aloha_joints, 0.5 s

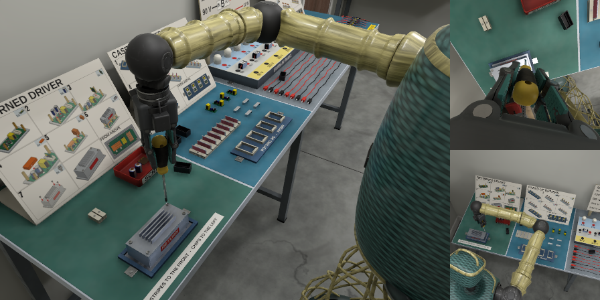R joints 90 13 98 104 -88 -97 -53, 614 175 219, 0 0 -100, -59 -81 0, 31. Torso joints 636. Base. Camera 197 647 726, 37 -69 -62, -87 -49 3
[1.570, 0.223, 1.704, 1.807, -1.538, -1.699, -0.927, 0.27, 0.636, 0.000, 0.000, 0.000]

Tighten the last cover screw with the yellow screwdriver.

[1.561, 0.223, 1.711, 1.812, -1.547, -1.701, -1.953, 0.23, 0.636, 0.000, 0.000, 0.000]
